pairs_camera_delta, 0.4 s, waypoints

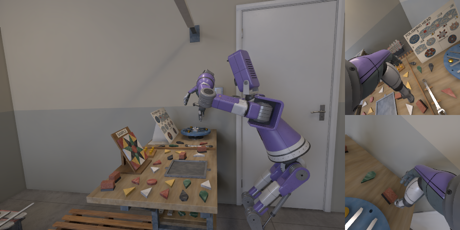R 279 43 1997, 4 99 14, 7 -14 99, 52, tips 15 13 125, 24 80 125, 6 80 125, -10 41 66. L 156 -86 1477, 5 99 15, 98 -2 -21, 96, tips 15 12 123, 21 -106 124, 4 -106 125, -13 -107 122. Base. Camera 480, -5 -99 -15

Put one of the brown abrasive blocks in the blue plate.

R: position x=+1 y=+73 z=+31 rotation rx=+1.3 ry=+20.5 rz=+2.5 grip=-1 thumb thumb_x=+0 thumb_y=+0 thumb_z=+0 index index_x=+0 index_y=+0 index_z=+0 middle middle_x=+0 middle_y=+0 middle_z=+0 ring ring_x=+0 ring_y=+0 ring_z=+0 | L: position x=+0 y=-1 z=+0 | base forward=+0 left=+0 turn_left=+0.0
